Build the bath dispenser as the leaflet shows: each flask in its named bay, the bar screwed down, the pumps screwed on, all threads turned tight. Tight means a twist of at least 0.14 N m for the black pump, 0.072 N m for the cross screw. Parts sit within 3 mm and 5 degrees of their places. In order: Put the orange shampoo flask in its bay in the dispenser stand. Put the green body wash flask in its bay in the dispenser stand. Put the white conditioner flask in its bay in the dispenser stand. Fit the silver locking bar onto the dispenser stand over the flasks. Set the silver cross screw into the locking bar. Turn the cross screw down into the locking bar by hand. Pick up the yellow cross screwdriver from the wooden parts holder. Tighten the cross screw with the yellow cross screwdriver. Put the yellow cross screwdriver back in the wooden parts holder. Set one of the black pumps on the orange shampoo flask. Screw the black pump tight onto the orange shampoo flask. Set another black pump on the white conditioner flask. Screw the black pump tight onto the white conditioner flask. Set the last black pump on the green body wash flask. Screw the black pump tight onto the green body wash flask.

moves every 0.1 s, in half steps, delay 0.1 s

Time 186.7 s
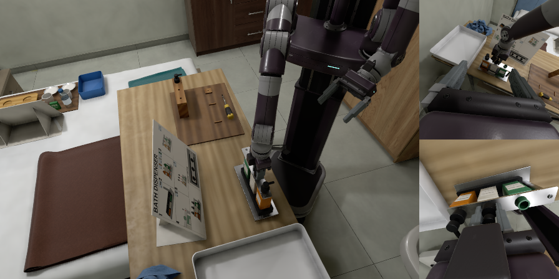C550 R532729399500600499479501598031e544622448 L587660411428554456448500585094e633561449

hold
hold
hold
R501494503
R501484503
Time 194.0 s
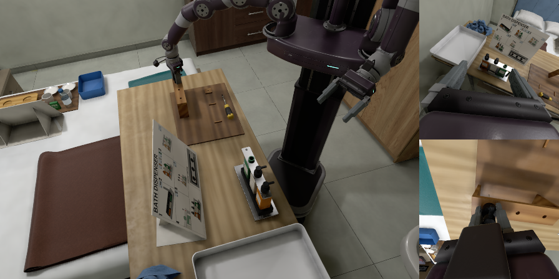C550 R441736558500600500552500415031e488630544 L586659411428554456448500585094e633561449

hold
R502482501
R502462501
R503434499
R503414499
R503408499
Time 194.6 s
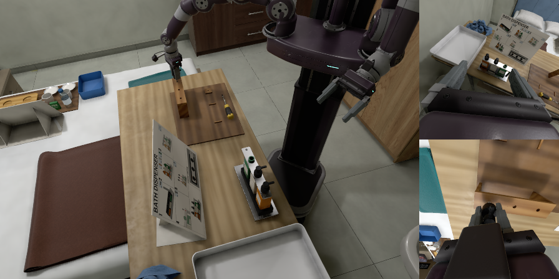C550 R440724558500600500552500415031e489618544 L586659411428554456448500585094e633561449

R504416500
R503438499
R501462498498498499500
R501476487500490500500
R501484473500476500500
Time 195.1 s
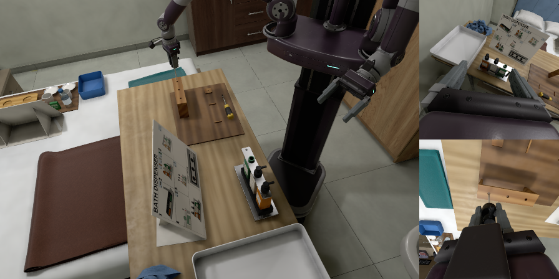C550 R440709556500600500557500418031e491606542 L586659411428554456448500585094e633561449

R499488444501450498500
R500492416499424497500
R503492399499408497500
R508492395499402497500
R509494396499400497500
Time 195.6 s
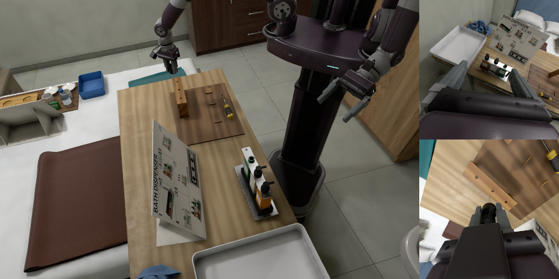C550 R440707536501600501595499470031e490602530 L586660411428554456448500585094e633561449

R512496399497398496500
R513496405497398496500
R515494406497400496500
R520492406498400495500
R526492407498400495500
